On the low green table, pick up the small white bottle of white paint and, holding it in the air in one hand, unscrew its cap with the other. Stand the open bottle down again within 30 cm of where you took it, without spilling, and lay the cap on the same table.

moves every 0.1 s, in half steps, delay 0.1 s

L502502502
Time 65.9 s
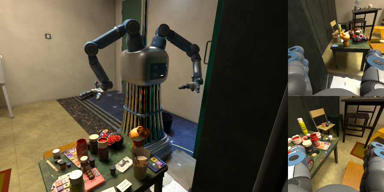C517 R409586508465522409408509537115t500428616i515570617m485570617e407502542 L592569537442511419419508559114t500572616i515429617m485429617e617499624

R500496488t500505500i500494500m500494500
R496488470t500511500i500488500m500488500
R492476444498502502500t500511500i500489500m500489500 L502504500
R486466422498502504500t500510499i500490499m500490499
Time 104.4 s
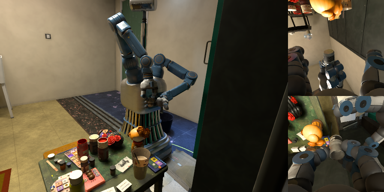C517 R508570467513598484592494539015t500479615i516519618m485514616e458462510 L526586482456504410590496456114t500572616i515430617m485429617e607556578

R404506451502524502500 L522500546
R402508455502524502500e454514502 L520500540
R400510459502526502500e456518500 L516500530
R400512461502528502500e460520498 L510502518
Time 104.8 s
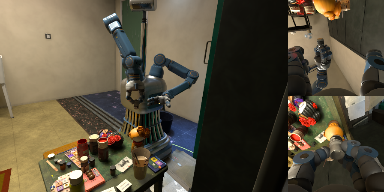C517 R487572457509598484598495521015t500479615i516519618m485514616e451464512 L530585490456504410590496456114t500572616i515430617m485429617e612555586

R402514463500528502500e462524494 L504502508
R400518465500528502500
R400520467500528502500
R400520467500528504500
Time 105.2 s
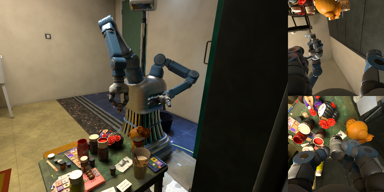C517 R464575449504599483600495500015t500479615i516519618m485514617e444467512 L531586491456504410589496455114t500572616i515430617m485429617e612555587

R400522467500528504500i495487493m504493496
R400528469500526502500
R400530471500526502500
R402534471498526502500
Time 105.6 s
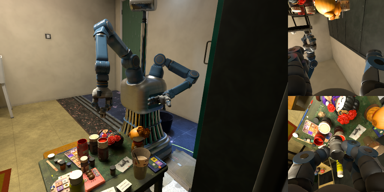C517 R442581441499599484598497479015t500479615i516519618m485514617e437474509 L531586491456504410589496455114t500572616i515430617m485429617e612555587

R404538471498526502500
R406542471498526502500
R408546473498524502500
R412554473498522502500
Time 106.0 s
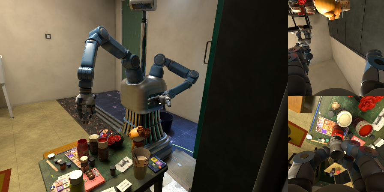C517 R421590434495598483592498461015t500479615i516519618m485514617e431486505 L531586491456504410589496455114t500572616i515430617m485429617e612555586

R416562472498520502500
R424570474498516502500
R432578476498510502500
R446588480498506502500
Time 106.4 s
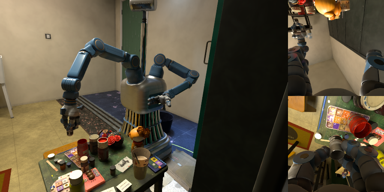C517 R403605428493598484587498450015t500479615i516519618m485514617e425506500 L531585491456504410589496455114t500572616i515430617m485429617e612555586

R460594482t500511494i494487493m505493497
R476590488
R488582494
R498564500
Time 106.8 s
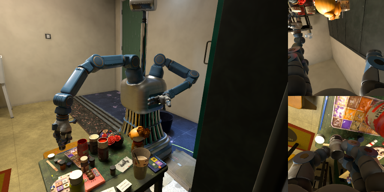C517 R396624425492598484586498449015t500479615i516519618m485515617e426529497 L531585491456504410589496455114t500572616i515430617m485429617e612555586

R504546502500500500500
R504530504
R506524508t500510495i495487493m503493496
R508514508t500505498i498494497m502497498
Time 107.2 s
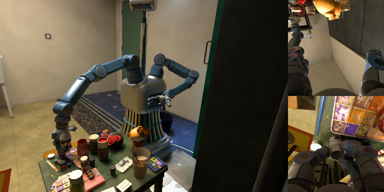C517 R395633424492598484586498449015t500479615i516519618m485515617e429541496 L531586491456504410589496455114t500572616i515430617m485429617e612555586

R508502508500498500500t500499500i500499500m501500500
Ri500501500m500501500
Rt500499500i499502500m500502500
Rt500498500i499503500m500503500
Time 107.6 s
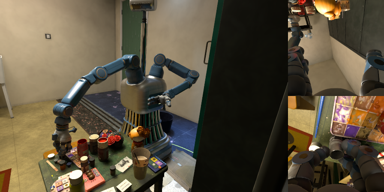C517 R395634424493598484586498450018t500477616i517520618m484516617e430543496 L531585491456504410589496455114t500572616i515430617m485429617e612555586

Rt500497500i499504500m501504500
Rt500492500i499509499m501512500
Ri499507499m500510500
Rt500496500i499504499
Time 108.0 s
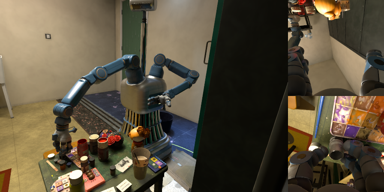C517 R395634424493598484586498450031t500471616i516526617m485523617e430543496 L531586491456504410589496455114t500572616i515430617m485429617e612555586

Rt500501500
Rt500502500
Rt500501500
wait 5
R504494508
hold
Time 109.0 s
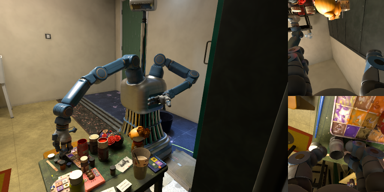C517 R395634424493598484586498450033t500471616i515527617m485527617e430543496 L531585491456504410589496455114t500572616i515430617m485429617e612555586

hold
R508494510t500499500i500501500m500501500
R508480512t500493500i500507500m500506500
R508462514t500489500i500511500m500511500
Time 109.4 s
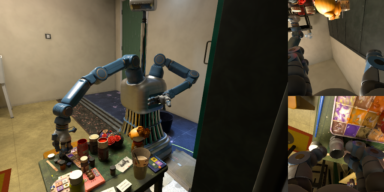C517 R396633424493598484586498450034t500471616i515527617m485528617e429540496 L531586491456504410589496455114t500572616i515430617m485429617e612555586

R512440518498500500500e472434510
R514426526e470416516
R518418534e478408518
R524418542e486408522
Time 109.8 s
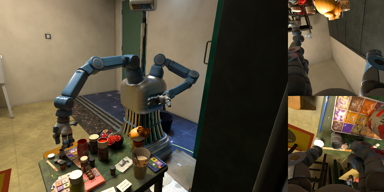C517 R397620428492598483586498450053t500461616i515537617m485537617e423517499 L531585491456504410589496455114t500572616i515430617m485429617e612555587

R528424544500500500500e492416526
R528436546
R524450536
R516468528
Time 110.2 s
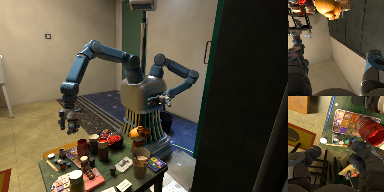C517 R403604437492598483586498450055t500460616i515538617m485538617e423497505 L531585491456504410589496455114t500572616i515430617m485429617e612555587

R510486516
hold
hold
hold
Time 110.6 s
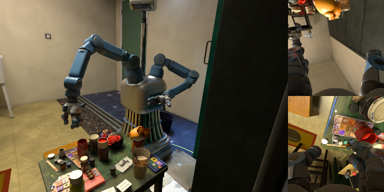C517 R404601439492598483586498449055t500460616i515538617m485538617e423495506 L531586491456504410589496455114t500572616i515430617m485429617e612555587

hold
hold
hold
hold
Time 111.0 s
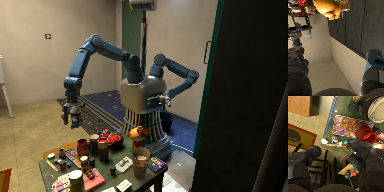C517 R404601439493598483586498450055t500460616i515538617m485538617e423495506 L531586491456504410589496455114t500572616i515430617m485429617e612555587

hold
hold
hold
hold
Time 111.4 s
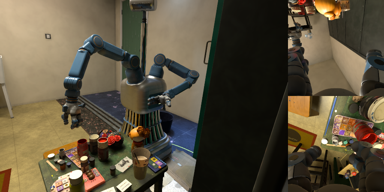C517 R404601439493598483586498450055t500460616i515538617m485538617e423495506 L531585491456504410589496455114t500572616i515430617m485429617e612555587

done
